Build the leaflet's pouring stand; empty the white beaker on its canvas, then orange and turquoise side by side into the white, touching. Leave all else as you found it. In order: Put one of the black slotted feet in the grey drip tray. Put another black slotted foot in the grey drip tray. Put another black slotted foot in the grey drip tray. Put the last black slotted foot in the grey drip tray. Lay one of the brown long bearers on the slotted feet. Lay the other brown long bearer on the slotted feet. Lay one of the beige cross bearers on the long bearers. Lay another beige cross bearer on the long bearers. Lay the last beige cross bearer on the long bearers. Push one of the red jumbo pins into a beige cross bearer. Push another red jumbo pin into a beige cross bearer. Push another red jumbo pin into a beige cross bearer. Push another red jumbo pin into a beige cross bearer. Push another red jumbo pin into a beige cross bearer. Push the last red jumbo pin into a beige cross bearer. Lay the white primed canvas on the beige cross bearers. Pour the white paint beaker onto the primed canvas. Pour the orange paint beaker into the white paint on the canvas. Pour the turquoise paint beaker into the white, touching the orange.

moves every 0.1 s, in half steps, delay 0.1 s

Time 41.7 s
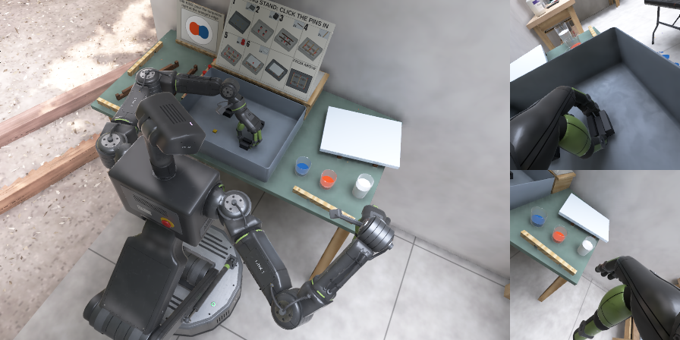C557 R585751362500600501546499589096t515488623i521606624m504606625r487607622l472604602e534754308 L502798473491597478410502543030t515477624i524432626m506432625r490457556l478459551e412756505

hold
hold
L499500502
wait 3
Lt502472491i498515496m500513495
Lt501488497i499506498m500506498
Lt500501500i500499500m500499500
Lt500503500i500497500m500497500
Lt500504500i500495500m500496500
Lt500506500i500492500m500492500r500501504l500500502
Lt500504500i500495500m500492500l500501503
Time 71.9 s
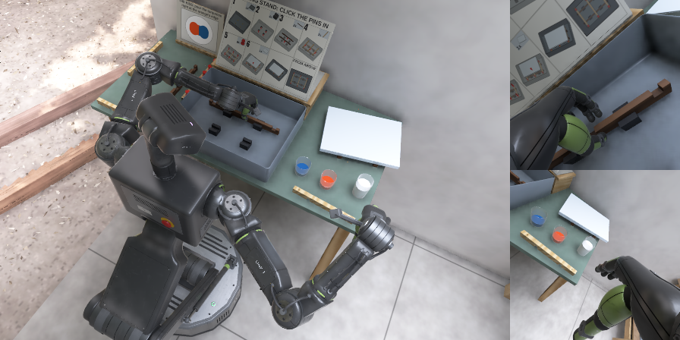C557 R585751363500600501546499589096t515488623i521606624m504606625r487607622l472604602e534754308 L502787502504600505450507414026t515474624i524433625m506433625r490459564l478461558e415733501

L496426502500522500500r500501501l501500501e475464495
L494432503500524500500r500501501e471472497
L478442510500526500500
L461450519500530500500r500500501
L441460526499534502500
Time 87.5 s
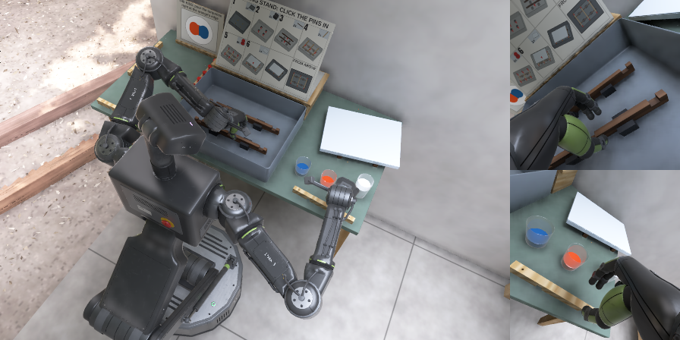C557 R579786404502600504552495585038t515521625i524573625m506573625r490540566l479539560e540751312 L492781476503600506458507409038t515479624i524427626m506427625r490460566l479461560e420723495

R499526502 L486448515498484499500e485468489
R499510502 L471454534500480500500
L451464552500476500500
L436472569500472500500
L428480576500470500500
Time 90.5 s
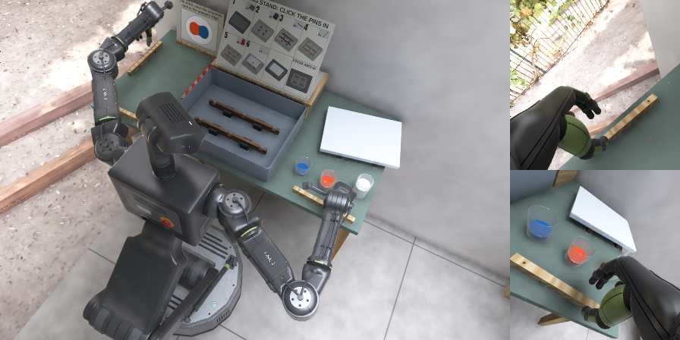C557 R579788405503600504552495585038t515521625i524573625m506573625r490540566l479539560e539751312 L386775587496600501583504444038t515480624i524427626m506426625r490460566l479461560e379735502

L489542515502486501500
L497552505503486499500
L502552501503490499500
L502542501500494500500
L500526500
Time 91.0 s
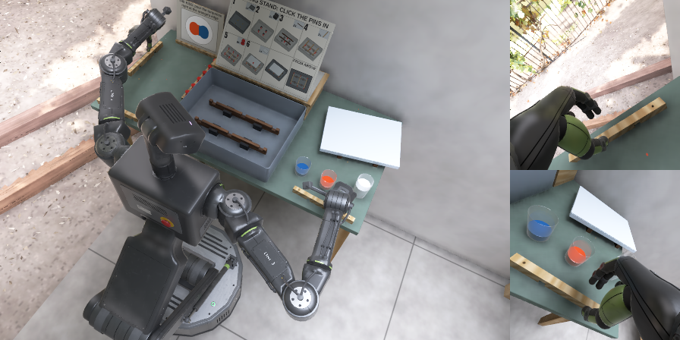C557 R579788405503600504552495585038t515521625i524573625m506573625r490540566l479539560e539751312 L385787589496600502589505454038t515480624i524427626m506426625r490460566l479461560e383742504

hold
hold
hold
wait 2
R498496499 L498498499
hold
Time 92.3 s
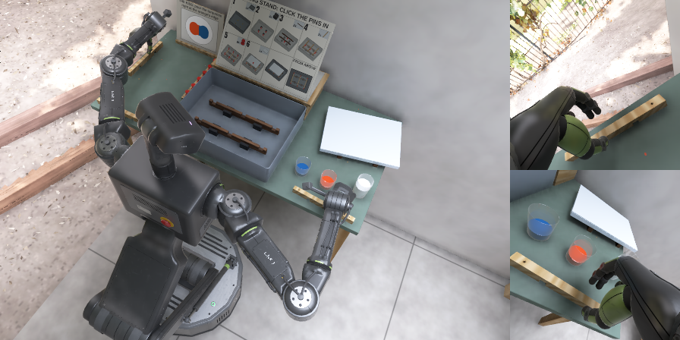C557 R579791405503600504552495585038t515521625i524573625m506573625r490540566l479539560e539751312 L385789589496600502589505454038t515480624i524427626m506426625r490460566l479461560e383743504

R500534500
R500524500
R498514499
hold
hold
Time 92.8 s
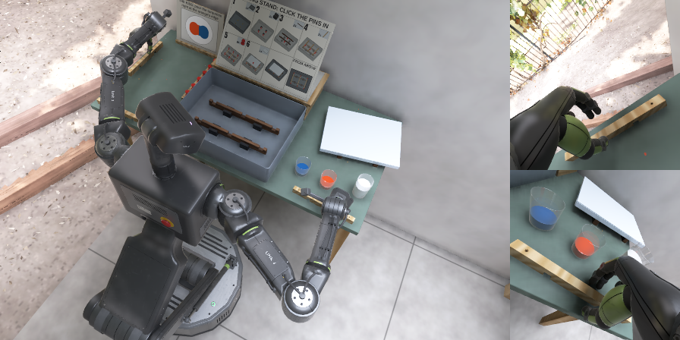C557 R579798405503600504552495585038t515520625i524573625m506573625r490540566l479539560e538751311 L385789589496600502589505454038t515480624i524427626m506426625r490460566l479461560e383743504

Rt500506500i500495500m500495500
hold
Rt500505500i500495500m500495500
Rt500505500i500495500m500495500
Rt500504500i500495500m500495500
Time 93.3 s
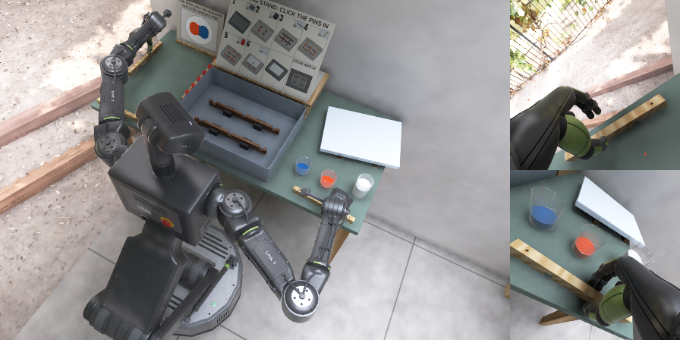C557 R579798405503600504552495585025t515527625i524567626m506567626r490540566l479539560e538751311 L385789589496600502589505454038t515480624i524427626m506426625r490460566l479461560e383743504

Rt500505500i500495500m500495500
Rt500504500i500494500m500495500
Rt500505500i500494500m500495500
Rt500505500i500494500m500495500
Rt500502499i500498499m500499499
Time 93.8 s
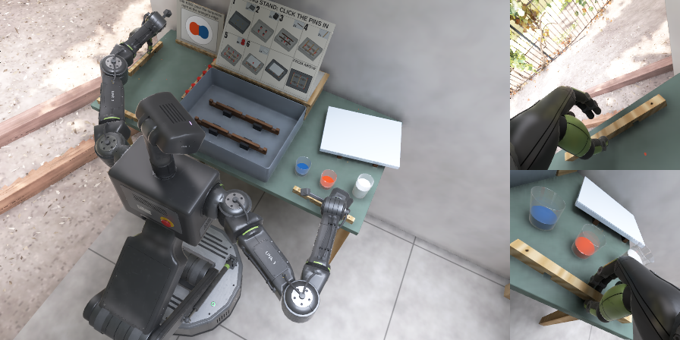C557 R579798405503600504552495585013t515532625i524560626m506560626r490540566l479539560e538751311 L385789589496600502589505454038t515480624i524427626m506426625r490460566l479461560e383743504

Rt500507497i499497498m500498498r500500499l500501499
Rt501511496i499496498m500496498r500500497l500500498
R500496500t501513496i499494498m500495498l501500497
R500484500r500500497l501500497
R500468500t501511497r500500497
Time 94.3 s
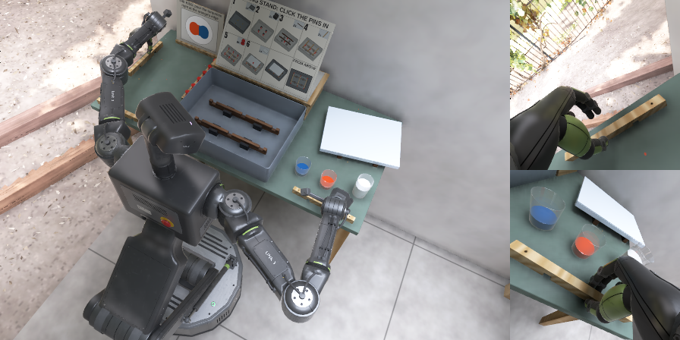C557 R579797405503600504552495585012t515533624i524560625m506560625r490540563l479539557e538751311 L385789589496600502589505454038t515480624i524427626m506426625r490460566l479461560e383743504

R499446502501494498500r500500497l500500497
R500428500500486500500
R500418500500482500500r500500497l500501498e516510512
R498416503500478500500l500501498
R488424512500476500500
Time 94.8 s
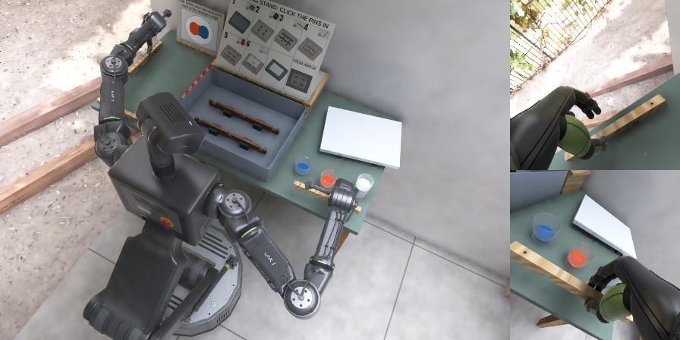C557 R579779405503600505541495591012t515533624i524559625m506560625r490540559l479540553e542752314 L385789589496600502589505454038t515480624i524427626m506426625r490460566l479461560e383743504

R476436525500474500500r500501498l500501498
R459450546500470500500
R445460563499466502500
R434470573499464502500t502511497r499501499l500501499
R431478578500466500500
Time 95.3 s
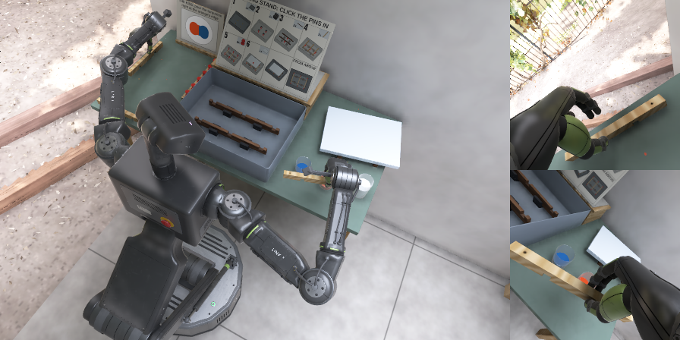C557 R567766418501600505513495599012t515533624i524559625m506560625r490541557l478541551e554752326 L385789589496600502589505454038t515480624i524427626m506426625r490460566l479461560e383743504

R428486579502468501500
R428490579502468501500r500502499
R428494579500468500500
R428496579500470500500
R428496579502472501500
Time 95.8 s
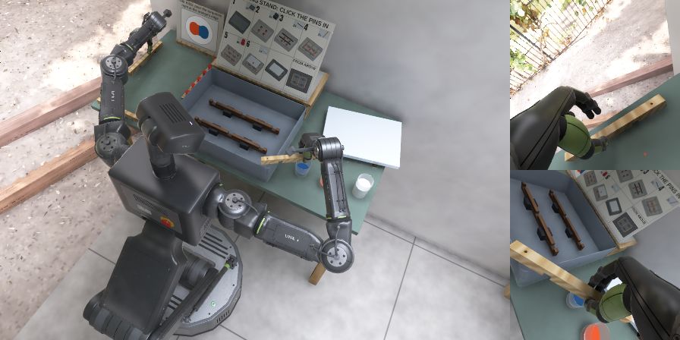C557 R548764440500600504483496598012t516533624i524560625m506560625r490543556l478542551e568752350 L385789589496600502589505454038t515480624i524427626m506426625r490460566l479461560e383743504

R428496579502472501500e528498607
R428498579502470501500e519492611
R427498578502470501500
R428498576500470500500
R429498577500472500500
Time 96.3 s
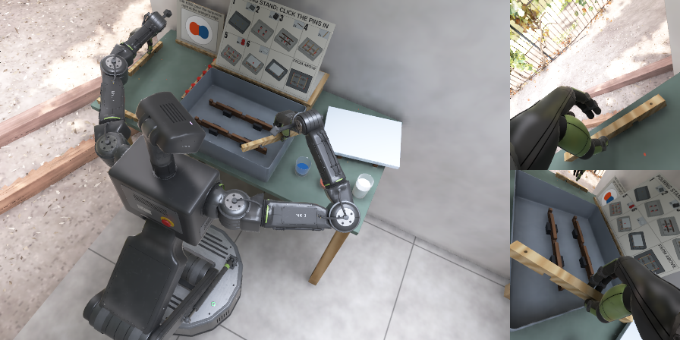C557 R529764462498600504457496590012t516533624i524560625m506560625r490543556l478542551e573751380 L385789589496600502589505454038t515480624i524427626m506426625r490460566l479461560e383743504

R428500579502472501500
R428502579502470501500
R429504577502470501500
R429506577502470501500e463496599
R429510577502468501500
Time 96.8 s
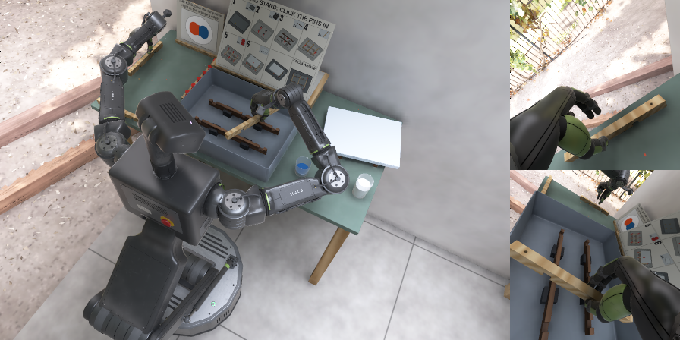C557 R510765484497600503434496575012t516533624i524560625m506560625r490543556l478542551e566751409 L384789589496600502589505454038t515480624i524427626m506426625r490460566l479461560e382743504

R433512574502466501500
R441520565502468501500
R452526551502474501500
R471534529502480501500
R488540512502482501500
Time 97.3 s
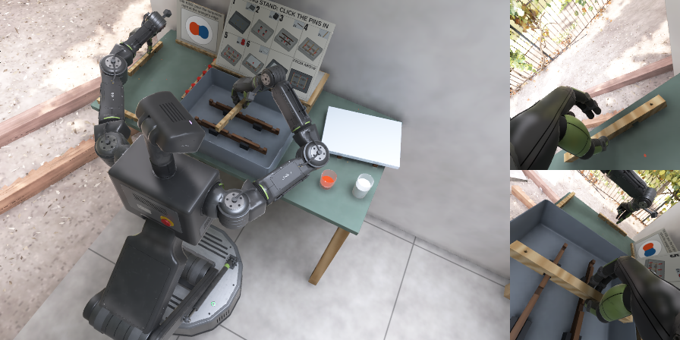C557 R495772500496600502416495555012t516533624i524560625m506560625r490543556l478542551e554754428 L384789589496600502589505454038t515480624i524427626m506426625r490460566l479461560e382743504

R496550502502484501500
R499556497502486501500
R501550498
R501534498500496500500
R500514496
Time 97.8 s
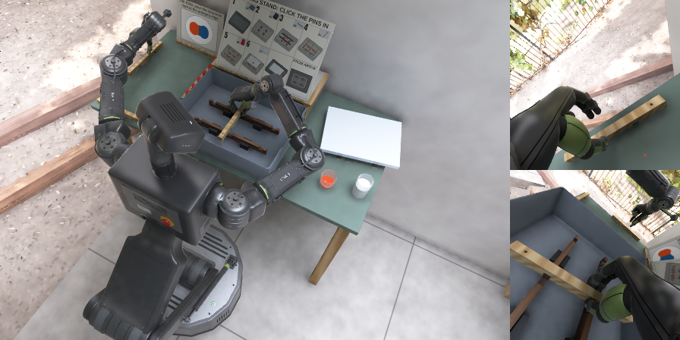C557 R495785500495600502411495546012t516533624i524560625m506560625r490543556l478542551e554762429 L384789589496600502589505454038t515480624i524427626m506426625r490460566l479461560e382743504

R500502496
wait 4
R502496497
hold
hold
hold
R504502498e500496500
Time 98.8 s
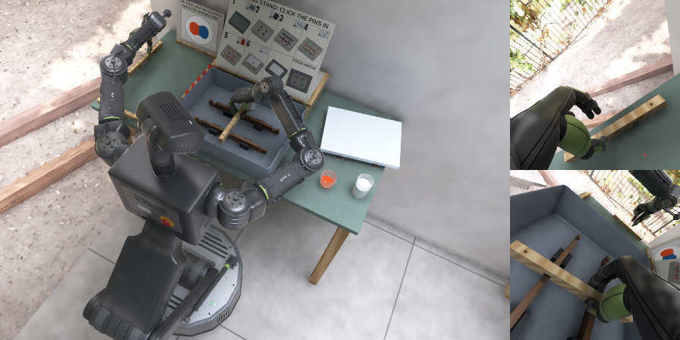C557 R495786500495600502411495545012t516533624i524560625m506560625r490543556l478542551e554763428 L384789589496600502589505454038t515480624i524427626m506426625r490460566l479461560e382743504

R505504499498502499500e500496500
R505506499497504501500e499500502
R504506500e500504500
R503502499498502499500
R502498497498500499500
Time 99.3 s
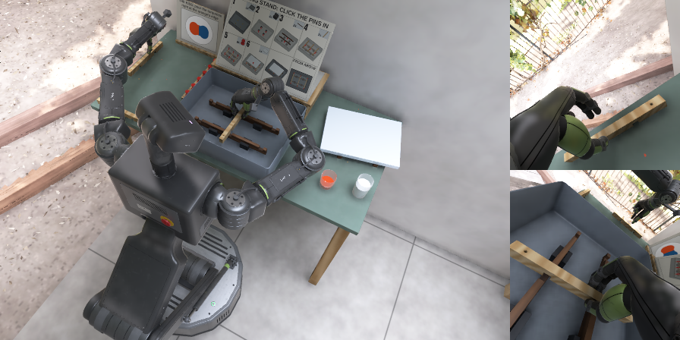C557 R496787500496600500412496547012t516533624i524560625m506560625r490543556l478542551e554762428 L384789589496600502589505454038t515480624i524427626m506426625r490460566l479461560e382743504

hold
hold
hold
R505500496
R506502494
R506504494502502501500
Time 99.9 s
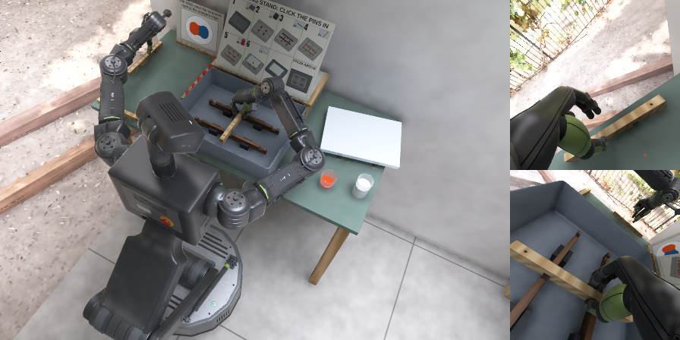C557 R497788500496600500412496547012t516533624i524560625m506560625r490543556l478542551e554763428 L384789589496600502589505454038t515480624i524427626m506426625r490460566l479461560e382743504

R505504496
R502506497
R502508497
R502510497
R501498498
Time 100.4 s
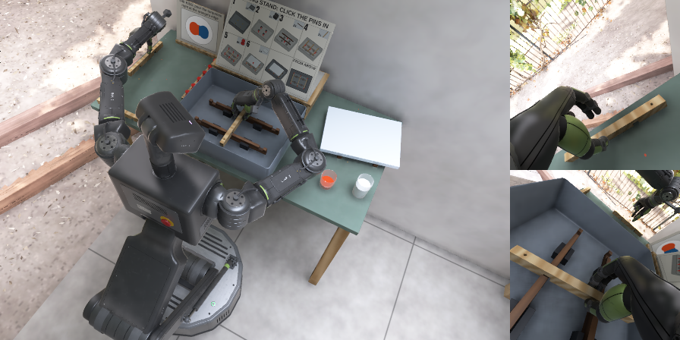C557 R497789500495600501412495548012t516533624i524560625m506560625r490543556l478542551e555764427 L384789589496600502589505454038t515480624i524427626m506426625r490460566l479461560e382743504

R501496498
hold
hold
hold
hold
R500500500491498507500
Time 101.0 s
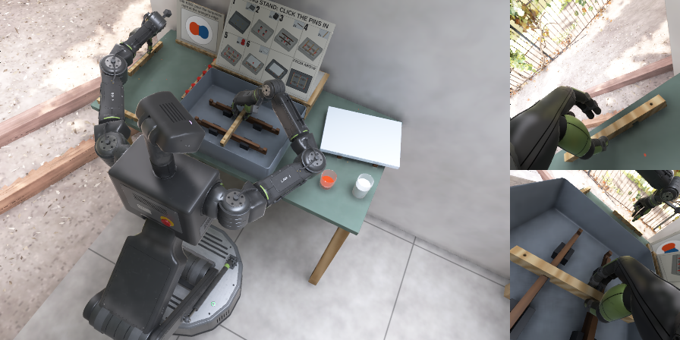C557 R497789500495600500412496548012t516533624i524560625m506560625r490543556l478542551e555764427 L384789589496600502589505454038t515480624i524427626m506426625r490460566l479461560e382743504

R502504501484496511500
R499504497488496509500
R495504493
R496504495498500499500
R498502499
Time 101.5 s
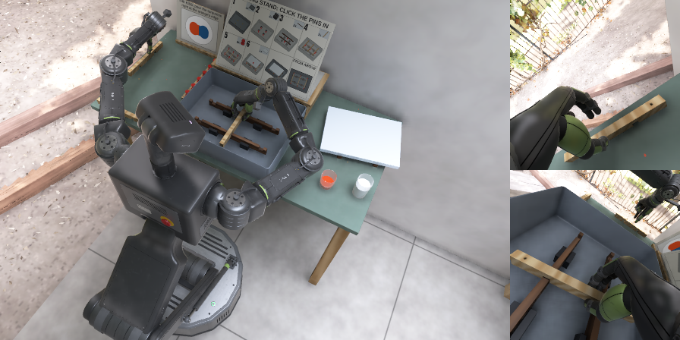C557 R496790499490599492412495546012t516533624i524560625m506560625r490543556l478542551e553765429 L384789589496600502589505454038t515480624i524427626m506426625r490460566l479461560e382743504

R504496498
R507496495
hold
R501498498
R498498499
